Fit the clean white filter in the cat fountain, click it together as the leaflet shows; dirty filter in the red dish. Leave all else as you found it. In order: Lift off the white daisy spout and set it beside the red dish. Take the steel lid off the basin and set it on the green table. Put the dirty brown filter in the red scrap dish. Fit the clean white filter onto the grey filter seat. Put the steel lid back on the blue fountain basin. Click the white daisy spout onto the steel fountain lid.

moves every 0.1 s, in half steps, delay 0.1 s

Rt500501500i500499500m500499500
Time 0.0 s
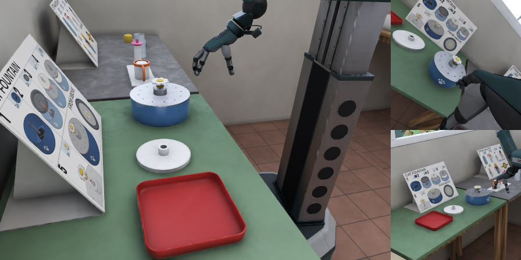C531 R519587492500600500401500489096t515488623i521606624m504606625e504457494

R490502498t500512501i500488501m500488500
R477506494500498500500t500511501i500487501
R455498482500496500500t500514501i500487501m500488500
R433482469500492500500i500499500m500494500
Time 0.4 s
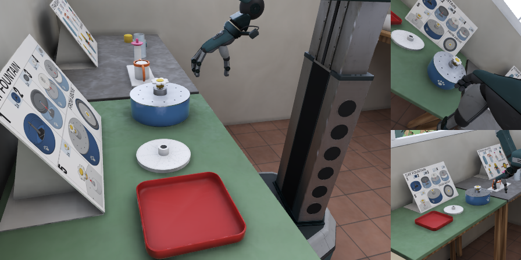C531 R515588491500600500401500488081t515498624i521593625m504596625e504456494

R417468461500490500500t500511501i500494501
R412462459500490500500t500504500i500497500m500495500
R411462458500492500500i500497500m500495500
R411462458500492500500i500499499
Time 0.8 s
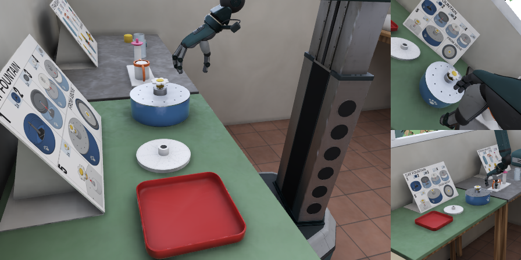C531 R498582484500600500402500482066t515508625i521588626m504589625e509444490

R411462458500494500500t500505500i500498500
R414464459500494500500t501520498i500488499m500494499
R428470465t500505500i500496500m500497500
R447478475501496502500t500494500i500502500m500501500
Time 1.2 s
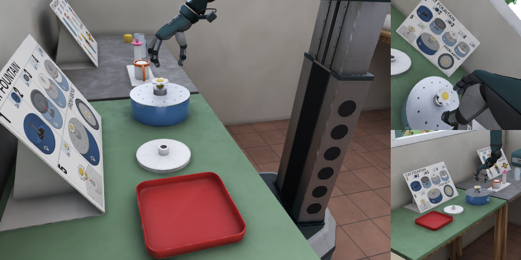C531 R480574475501600500403501478049t516518624i521581625m504584625e515434488

R469486484
R487494493
hold
hold
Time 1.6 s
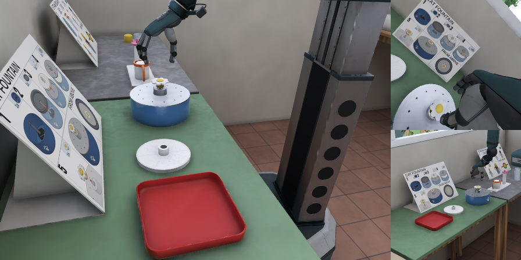C531 R475572473500600500403500476063t515508625i521586626m504586625e516432487

hold
hold
R500500500500500500500
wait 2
R501504502
R502520504
R500538504500502500500
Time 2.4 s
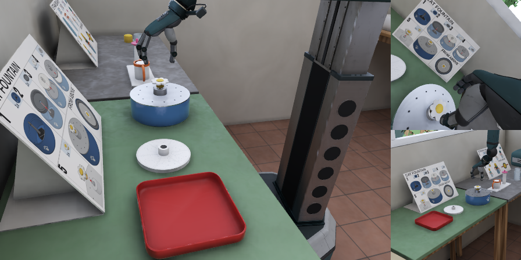C531 R475572473500600500403500476063t515508625i521586626m504586625e516433487

R498558505
R500568504
R502560499
R504542494t500505500i500495500m500494500
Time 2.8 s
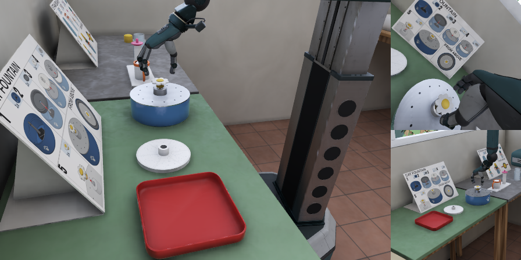C531 R475583474500600500403500477063t515508625i521586626m504586625e511442486

R502522495t500511500i500489500m500488500
R501508497500500500500t500511500i500489500m500488500
Rt500510500i500489500m500489500
R500498500t500499500i500499500m500500499
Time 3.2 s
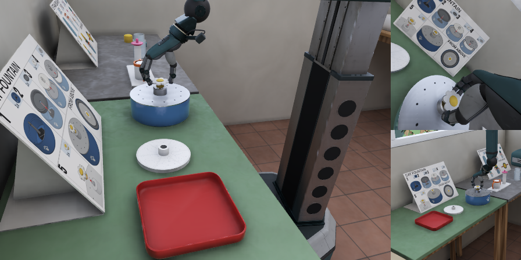C531 R475589473500600500403500477047t515515625i521577626m504577625e509448485

Rt501513498i500492499m500497499
Rt502527494i499484496m500493497
Rt503535490i499477494m500488497
hold
Rt502536489i499475493m501485496
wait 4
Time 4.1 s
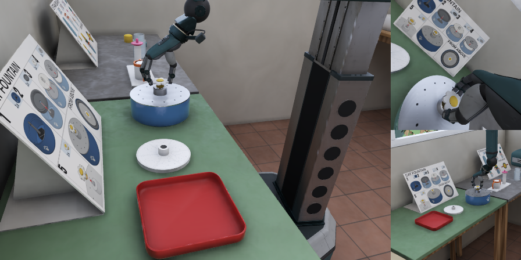C531 R475589473500600500403500477043t516517625i521575626m504576625e509448485

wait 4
R499490503
R499482503
R501474502
R500472500
R500468500
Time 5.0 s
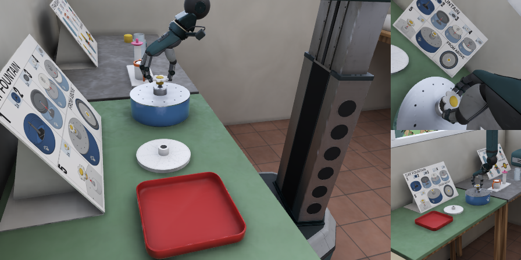C531 R475586473500600500403500477043t516517625i521575626m504576625e510445485

R500468500
R502478499
hold
R500500500
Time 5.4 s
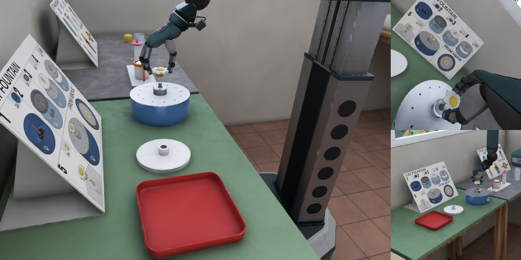C531 R475580473500600500403500477043t516517625i521575626m504576625e512440486

hold
hold
hold
R512500483500494500500
R526500462500488500500
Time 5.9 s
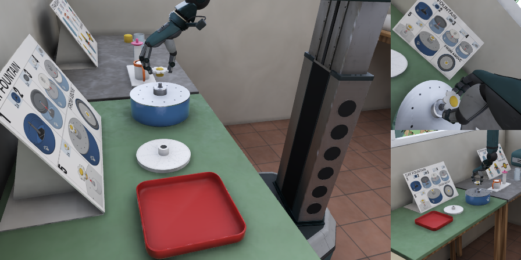C531 R475580473500600500403500477043t516517625i521575626m504576625e512439486

R545502434500482500500
R559504414500476500500
R566510404500472500500
R567516403500470500500
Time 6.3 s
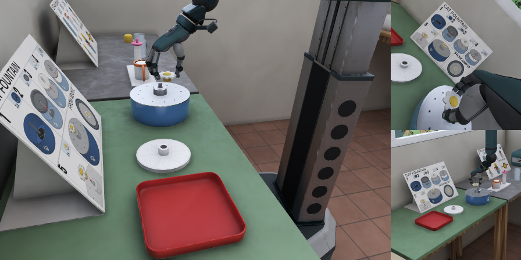C531 R483580461500600500406500465043t516517625i521575626m504576625e515440477

R566524401500470500500
R566530401500470500500
R566538401498470501500
R566542404498472501500
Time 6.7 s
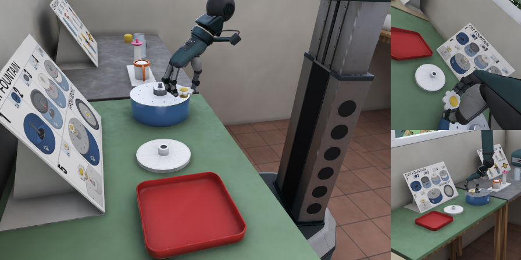C531 R496585442500600501416500446043t516517625i521575625m504576625e520444462

R565548407499472498500
R562554410499474498500
R561560413499474498500
R558562416498476501500
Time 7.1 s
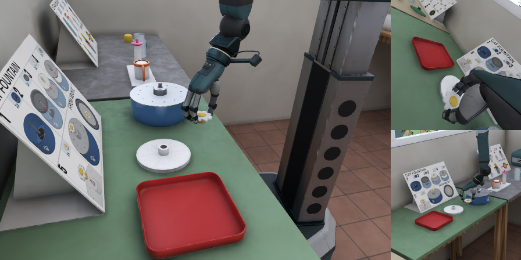C531 R509595423500600501429500430043t516517625i521575625m504576625e528454447

R551564425498480501500
R544562437498484501500
R527550461500490500500
R514534484
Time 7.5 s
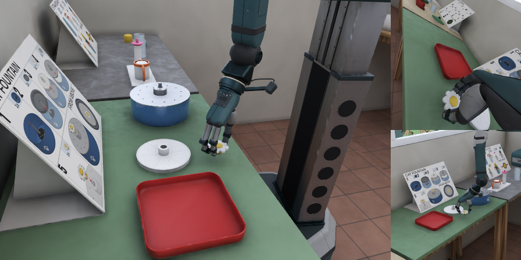C531 R519608408500600500440500420043t516517625i521575625m504576625e535467436

R504518495
R503506501
R500500500498500501500
hold
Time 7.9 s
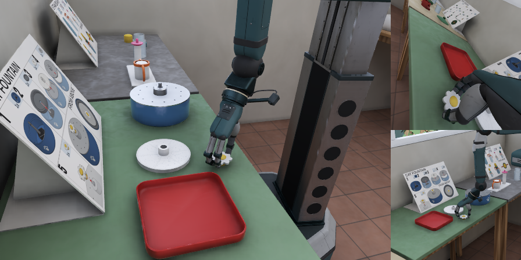C531 R520613406500600500442500419043t516517625i521575625m504576625e536472435

hold
Rt501528493i499482496m500490498
Rt500510499i500494499m500496499
Rt500499500i500501500m500501500
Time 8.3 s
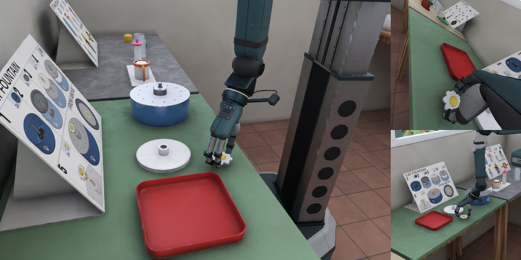C531 R520613406500600500442500419044t516517625i521575626m504576625e536472435

Rt500497500i500503500m500503500
Rt500496500i500505500m500505500
Rt500492500i500509500m500509500
Rt500495500i500506500m500505500
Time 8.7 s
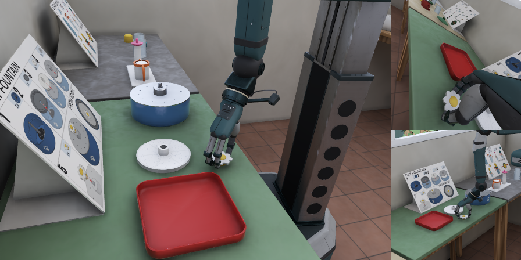C531 R520613406500600500442500419050t515513625i521578626m504579625e536472435

Rt500498500i500503500
Ri500499500m500499500
R500498500t500499500i500502500m500502500
R495488503500502500500
R490478507
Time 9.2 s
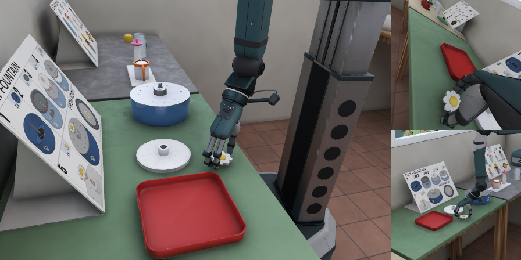C531 R520613406500600500442500419060t515509625i521584626m504584625e536472435

R488474508500504500500
R489476510
R492484506
R497494504
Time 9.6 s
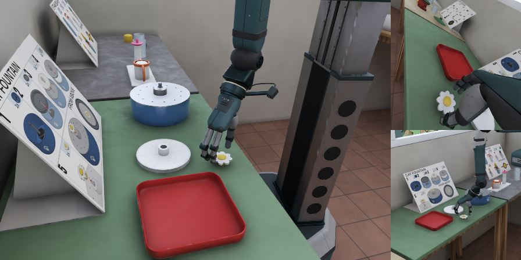C531 R518608407500600500440499420063t515508625i521586626m504586625e535467436

hold
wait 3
Rt500497500i499503500m500495499
Rt500491500i497510500m500481490
Rt500485499i495515499m501462470
